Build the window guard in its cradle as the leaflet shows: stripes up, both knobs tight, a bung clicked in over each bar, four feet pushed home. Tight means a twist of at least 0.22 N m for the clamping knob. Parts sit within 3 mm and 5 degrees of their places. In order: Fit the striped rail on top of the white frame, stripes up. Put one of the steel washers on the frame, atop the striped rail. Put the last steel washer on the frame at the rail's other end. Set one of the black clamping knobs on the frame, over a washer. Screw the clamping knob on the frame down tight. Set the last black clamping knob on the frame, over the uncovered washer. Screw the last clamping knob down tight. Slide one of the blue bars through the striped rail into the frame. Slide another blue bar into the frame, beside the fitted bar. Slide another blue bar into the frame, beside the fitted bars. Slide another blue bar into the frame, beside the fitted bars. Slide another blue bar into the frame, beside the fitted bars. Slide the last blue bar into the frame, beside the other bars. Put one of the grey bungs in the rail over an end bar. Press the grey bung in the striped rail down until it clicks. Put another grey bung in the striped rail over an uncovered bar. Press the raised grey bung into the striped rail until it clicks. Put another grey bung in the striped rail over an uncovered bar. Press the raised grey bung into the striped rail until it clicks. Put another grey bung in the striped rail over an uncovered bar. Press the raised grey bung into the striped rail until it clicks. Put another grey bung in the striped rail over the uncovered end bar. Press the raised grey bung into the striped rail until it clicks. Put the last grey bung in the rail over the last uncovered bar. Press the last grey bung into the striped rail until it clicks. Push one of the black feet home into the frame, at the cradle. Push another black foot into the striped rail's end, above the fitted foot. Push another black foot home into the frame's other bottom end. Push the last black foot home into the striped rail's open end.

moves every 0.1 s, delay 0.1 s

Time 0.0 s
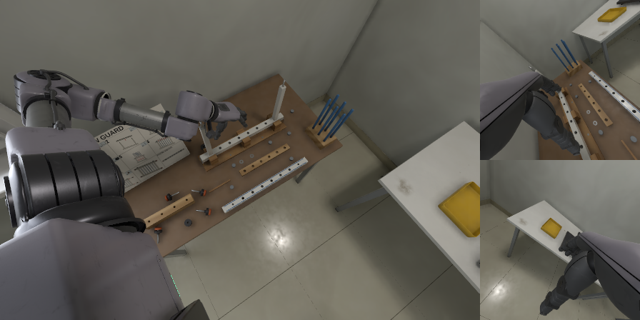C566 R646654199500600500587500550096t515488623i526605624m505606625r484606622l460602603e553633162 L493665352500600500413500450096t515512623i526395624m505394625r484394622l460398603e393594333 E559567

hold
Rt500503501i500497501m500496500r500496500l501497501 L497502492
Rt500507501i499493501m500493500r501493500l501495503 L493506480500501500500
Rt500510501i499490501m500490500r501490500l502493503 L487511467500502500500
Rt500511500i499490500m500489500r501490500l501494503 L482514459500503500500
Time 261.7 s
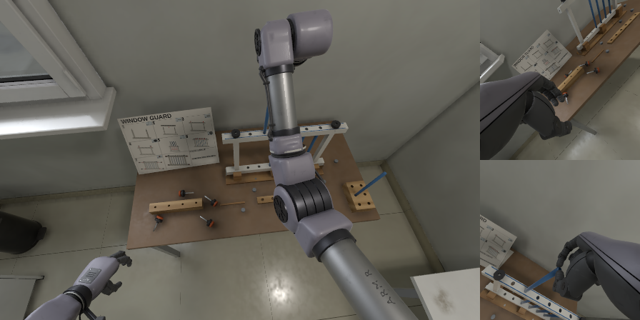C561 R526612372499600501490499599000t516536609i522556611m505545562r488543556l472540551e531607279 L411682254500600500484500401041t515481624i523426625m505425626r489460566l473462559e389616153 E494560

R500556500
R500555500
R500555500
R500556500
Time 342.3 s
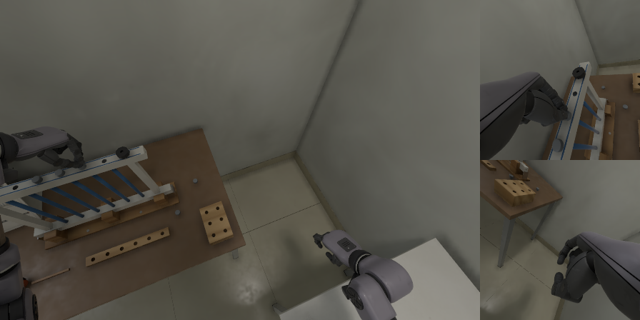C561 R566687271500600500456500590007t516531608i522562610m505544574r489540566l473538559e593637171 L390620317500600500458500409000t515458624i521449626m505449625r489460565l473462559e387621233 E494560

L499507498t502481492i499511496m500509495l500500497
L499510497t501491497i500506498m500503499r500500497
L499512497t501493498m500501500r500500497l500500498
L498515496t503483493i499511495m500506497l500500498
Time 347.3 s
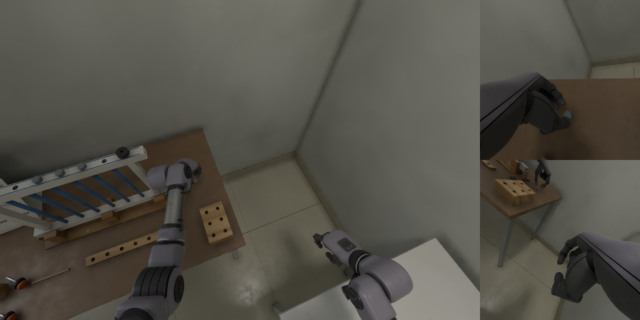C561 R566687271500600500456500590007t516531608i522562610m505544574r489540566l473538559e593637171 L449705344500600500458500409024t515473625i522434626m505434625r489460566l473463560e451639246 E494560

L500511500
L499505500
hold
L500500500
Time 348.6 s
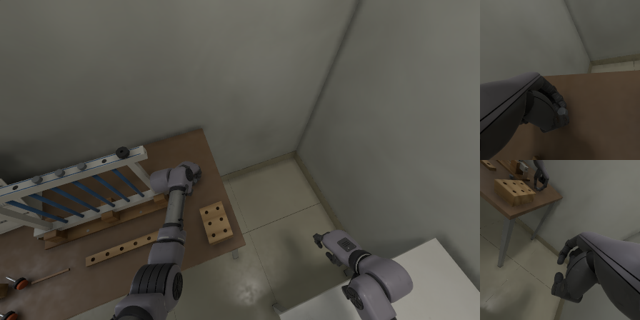C561 R566687271500600500456500590007t516531608i522562610m505544574r489540566l473538559e593637171 L449708344500600500458500409012t515467624i522441626m505439625r489460565l473463559e451638247 E494560

Li499515494m500513494r500500497
Lr500500497l500500498
Ll500500498
Lr500500497l500500498
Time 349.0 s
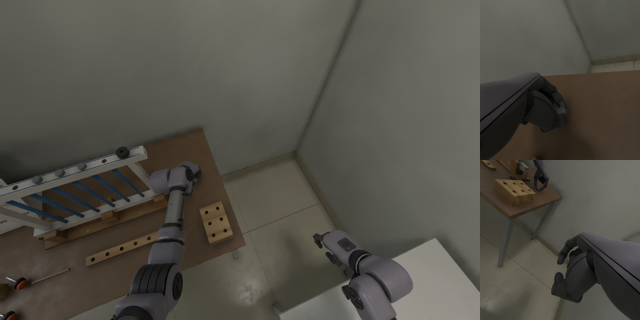C561 R566687271500600500456500590007t516531608i522562610m505544574r489540566l473538559e593637171 L449708344500600500458500409011t515466624i522441625m505440625r489460561l473463556e451638247 E494560

L500498500500499500500
L500490498r500499497l500499498
L499482493
L496483477500499500500
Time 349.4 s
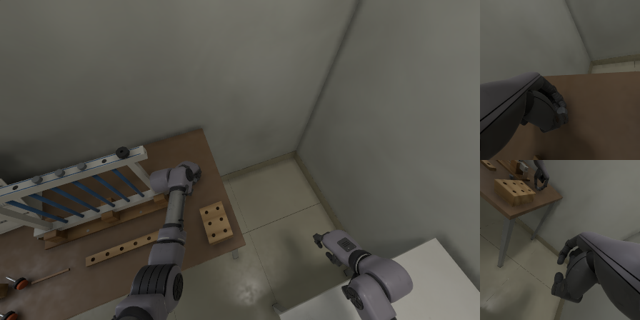C561 R566687272500600500456500590007t516531608i522562610m505544574r489540566l473538559e593637171 L449704343500600500459500409011t515466624i522441625m505440625r488459558l473462553e451640244 E494560

L493488460500498500500r500499499l500499498
L490492448499497500500
L487490445499496500500
L483488447500497500500r500499499l500499499
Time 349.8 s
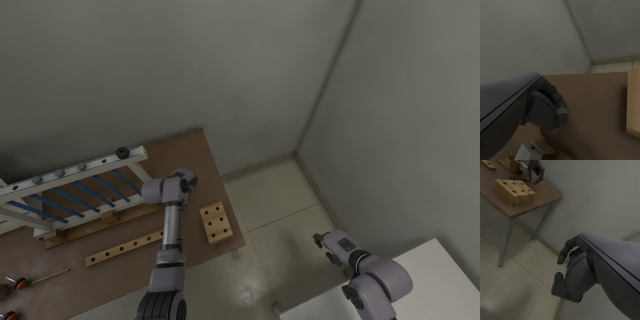C561 R566687271500600500456500590007t516531608i522562610m505544574r489540566l473538559e593637171 L446700327500600500462500407011t515466624i522441625m505440625r488458557l473461552e453649225 E494560

L481485449500497500500
L478482449499497500500
L477479450499497500500
L474476454499497499500
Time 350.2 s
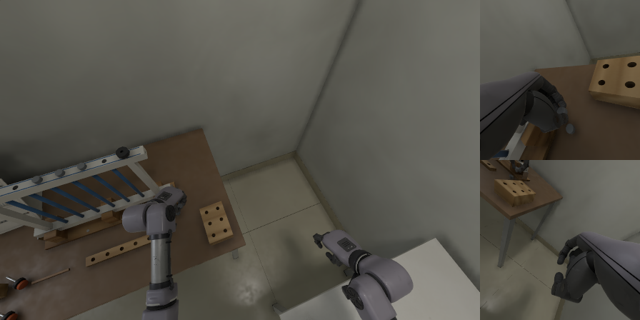C561 R566687271500600500456500590007t516531608i522562610m505544574r489540566l473538559e593637171 L438693307499600501467500406011t515466624i522441625m505440625r488457556l472460551e449654205 E494560

L473472458499497499500
L470467462499497500500
L469463467499497500500
L469459475
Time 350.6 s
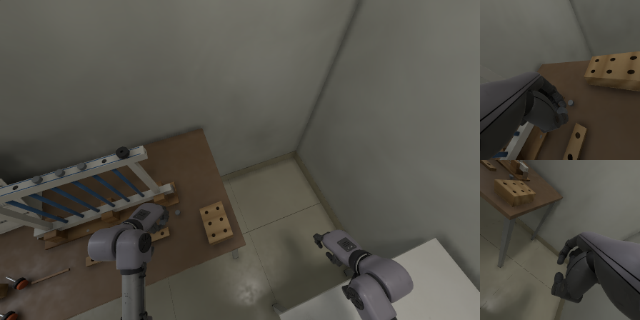C561 R566687271500600500456500590007t516531608i522562610m505544574r489540566l473538559e593637171 L427681290499600501471500404011t515466624i522441625m505440625r488457556l472460551e432654190 E494560

L470454481500498499500
L471452490500497499500
L473451497
L475449506499498500500
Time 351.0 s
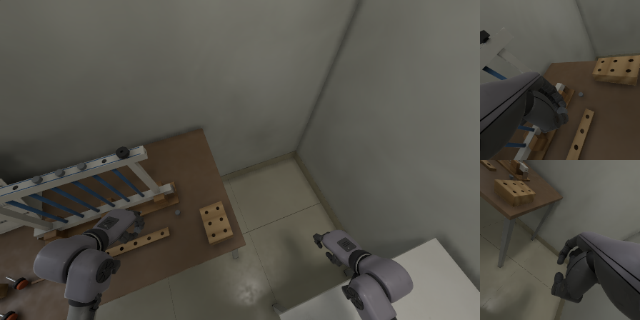C561 R566687271500600500456500590007t516531608i522562610m505544574r489540566l473538559e593637171 L414660283500600500475500403011t515466624i522441625m505440625r488457556l472460551e398641185 E494560

L478448513499497500500
L481449521500497499500
L484450526500498499500
L487454531500498500500
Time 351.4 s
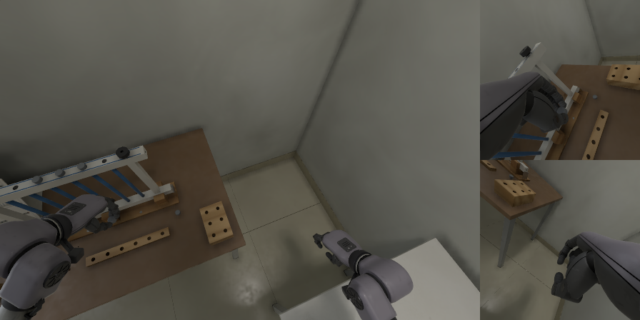C561 R566687271500600500456500590007t516531608i522562610m505544574r489540566l473538559e593637171 L405639290500600500478500402011t515466624i522441625m505440625r488457556l472460551e377623195 E494560

L490455536500497500500
L494459541
L496463543500498500500
L500470546500498501500
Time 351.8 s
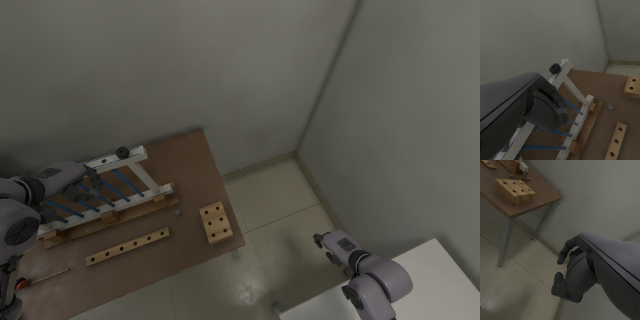C561 R566687271501600500456500590007t516531608i522562610m505544574r489540566l473538559e592637171 L402622306501600500482500402011t515466624i522441625m505440625r488457556l472460551e390629224 E494560

L503479546500498501500
L505494537t505474489
L504507523500499501500
L502511509
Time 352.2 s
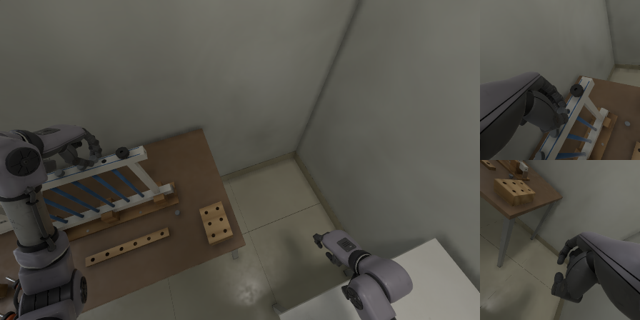C561 R566687272501600501456500590007t516531608i522562610m505544574r489540566l473538559e592637171 L403617320501600500483500401011t515466624i522441625m505440625r488457556l472460551e406629245 E494560

hold
hold
hold
hold
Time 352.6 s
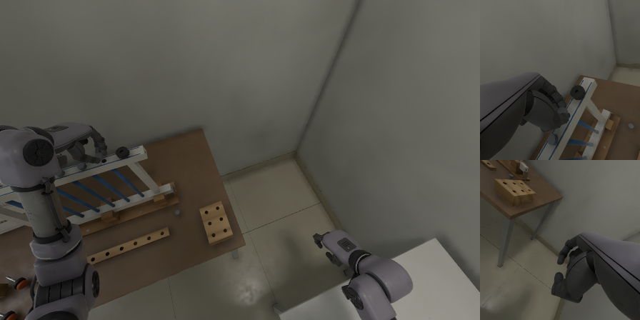C561 R566687271500600500456500590007t516531608i522562610m505544574r489540566l473538559e592637171 L403619322500600500484500401011t516466624i522441625m505440625r488457556l472460551e408630245 E494560

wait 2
L499505500502500501500
L499509499504500501500
L499511498
L499508499
